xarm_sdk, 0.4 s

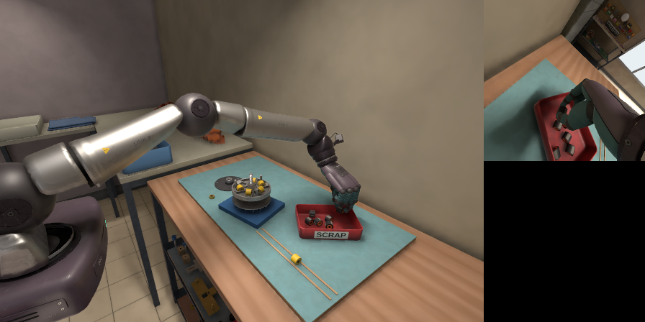R 773 -12 75, 0 0 -100, 26 -97 0, 5, tips 16 32 124, 16 59 126, 7 45 63, -10 43 56, -22 42 51. Base. Camera 273 -457 502, 35 84 -41, 92 -40 -3
arm.set_servo_cartesian([773.0, -12.1, 75.1, 179.9, 0.0, 14.8])
arm.set_gripper_position(40)
arm.move_thumb(16.0, 32.5, 124.3)
arm.move_index(15.6, 59.1, 125.8)
arm.move_middle(6.7, 45.0, 62.7)
arm.move_ring(-9.8, 43.5, 55.6)
arm.move_little(-22.0, 42.3, 50.9)
base.move(0.0, 0.0, 0.0)

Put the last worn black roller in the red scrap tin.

arm.set_servo_cartesian([772.6, -12.7, 39.3, 179.9, 0.0, 14.8])
arm.set_gripper_position(0)
arm.move_thumb(16.0, 36.0, 123.3)
arm.move_index(16.1, 54.6, 124.8)
arm.move_middle(6.6, 44.4, 62.9)
arm.move_ring(-9.9, 42.9, 55.8)
arm.move_little(-21.6, 42.3, 50.9)
base.move(0.2, 0.0, 0.0)
